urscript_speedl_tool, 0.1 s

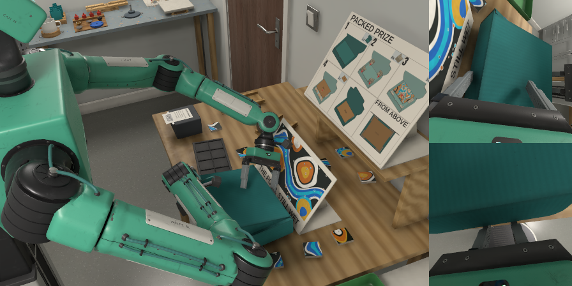R -104 957 841, 24 97 9, 36 0 -93, 40. L 73 930 947, -21 69 -69, -79 -53 -29, 110. Base. Camera 1020, -5 62 79, 100 7 0

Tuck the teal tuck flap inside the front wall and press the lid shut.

speedl(in_tool([0.077, 0.000, -0.018, 0.00, 0.00, 0.00]), a=5) # right
rq_move(163) # right
speedl(in_tool([0.000, 0.000, 0.000, 0.00, 0.00, 0.00]), a=5) # left
rq_move(0) # left
set_base([0.000, 0.000, 0.00])
